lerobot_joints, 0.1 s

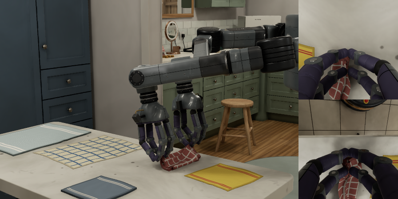R joints 89 3 -99 82 99 -76 -60, 571 197 798, -13 12 -98, -72 67 18, 0, tips 22 -6 178, 22 8 178, -22 10 177, -22 -9 177. L joints 88 40 -100 58 -91 90 -25, 706 309 788, -15 15 -98, 71 -67 -21, 0, tips 22 6 177, 22 -8 178, -22 -11 177, -22 9 177. Torso joints 535. Camera 859 1750 1256, -8 -98 -19, -100 9 -1
{"right_j1.pos": 89.1, "right_j2.pos": 3.3, "right_j3.pos": -98.8, "right_j4.pos": 81.5, "right_j5.pos": 99.4, "right_j6.pos": -76.1, "right_j7.pos": -60.4, "right_grip.pos": 0, "right_thumb_x.pos": 22.2, "right_thumb_y.pos": -5.8, "right_thumb_z.pos": 177.5, "right_index_x.pos": 22.1, "right_index_y.pos": 8.5, "right_index_z.pos": 177.7, "right_middle_x.pos": -22.1, "right_middle_y.pos": 9.8, "right_middle_z.pos": 177.2, "right_ring_x.pos": -22.1, "right_ring_y.pos": -9.4, "right_ring_z.pos": 176.9, "left_j1.pos": 87.6, "left_j2.pos": 39.5, "left_j3.pos": -99.6, "left_j4.pos": 57.8, "left_j5.pos": -91.0, "left_j6.pos": 90.5, "left_j7.pos": -24.6, "left_grip.pos": 0, "left_thumb_x.pos": 22.1, "left_thumb_y.pos": 5.9, "left_thumb_z.pos": 177.4, "left_index_x.pos": 22.1, "left_index_y.pos": -8.4, "left_index_z.pos": 177.8, "left_middle_x.pos": -22.1, "left_middle_y.pos": -10.5, "left_middle_z.pos": 176.6, "left_ring_x.pos": -22.1, "left_ring_y.pos": 8.7, "left_ring_z.pos": 176.9, "t1.pos": 535.0}

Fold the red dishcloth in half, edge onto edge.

{"right_j1.pos": 89.2, "right_j2.pos": 3.3, "right_j3.pos": -98.9, "right_j4.pos": 81.6, "right_j5.pos": 99.3, "right_j6.pos": -76.1, "right_j7.pos": -60.3, "right_grip.pos": 0, "right_thumb_x.pos": 22.2, "right_thumb_y.pos": 2.5, "right_thumb_z.pos": 174.1, "right_index_x.pos": 22.1, "right_index_y.pos": -3.3, "right_index_z.pos": 173.0, "right_middle_x.pos": -22.1, "right_middle_y.pos": -0.4, "right_middle_z.pos": 172.7, "right_ring_x.pos": -22.1, "right_ring_y.pos": 0.1, "right_ring_z.pos": 172.7, "left_j1.pos": 87.6, "left_j2.pos": 39.5, "left_j3.pos": -99.5, "left_j4.pos": 57.9, "left_j5.pos": -91.0, "left_j6.pos": 90.4, "left_j7.pos": -24.6, "left_grip.pos": 0, "left_thumb_x.pos": 22.1, "left_thumb_y.pos": -2.6, "left_thumb_z.pos": 173.7, "left_index_x.pos": 22.1, "left_index_y.pos": 3.4, "left_index_z.pos": 173.1, "left_middle_x.pos": -22.1, "left_middle_y.pos": -2.2, "left_middle_z.pos": 173.4, "left_ring_x.pos": -22.1, "left_ring_y.pos": -0.5, "left_ring_z.pos": 172.8, "t1.pos": 535.0}
